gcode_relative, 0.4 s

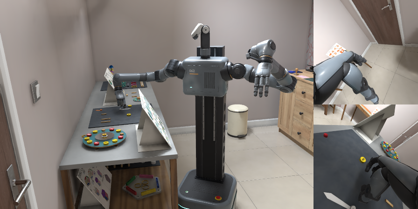R 48 -672 49, 0 -2 -100, 79 61 -2, 25, tips 17 18 108, 27 75 109, 6 44 74, -13 40 66. L 476 375 357, 0 0 -100, -100 0 0, 96, tips 17 13 122, 29 -106 123, 6 -107 125, -18 -107 121. Base. Camera 1896 460 736, -87 -39 -30, -39 92 -5

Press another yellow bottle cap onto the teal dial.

T1 G91 G1 X-95.8 Y-10.4 Z-7.2 A0.2 B0.2 C5.3 S24.8
